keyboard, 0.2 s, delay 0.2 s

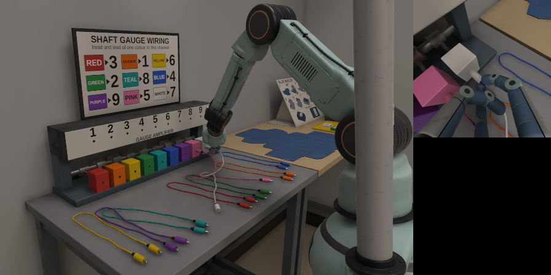R 22 391 1231, -7 69 72, 85 42 -31, 15, tips 0 28 103, 8 2 142, -9 2 143. Base. Camera 1295, 0 27 96, 100 -1 0

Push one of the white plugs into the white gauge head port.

> z11 index 3 1 -1 middle -3 1 0
